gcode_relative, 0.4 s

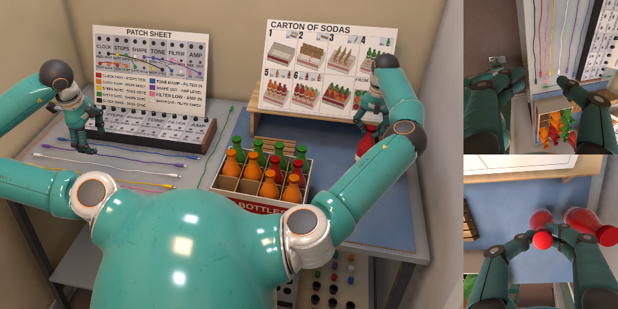R 651 -379 165, 9 0 -100, 0 -100 0, 13, tips 0 -15 144, 12 14 145, -12 16 146. L 292 353 278, 28 -2 -96, 96 -4 28, 49, tips 0 34 145, 12 -32 147, -12 -33 146. Base. Camera -500 -234 955, 75 20 -63, 24 -97 -2

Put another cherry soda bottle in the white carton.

T1 G91 G1 X-3.9 Y5.5 Z52.1 A-0.1 B0.3 C0.0 S0.0
T1 M100 (thumb) 0.0 4.4 -3.7
T1 M100 (index) 0.0 -4.2 -2.2
T1 M100 (middle) 0.0 -3.8 -2.8
T2 G91 G1 X0.0 Y0.0 Z0.0 A0.0 B0.0 C0.0 S49.7
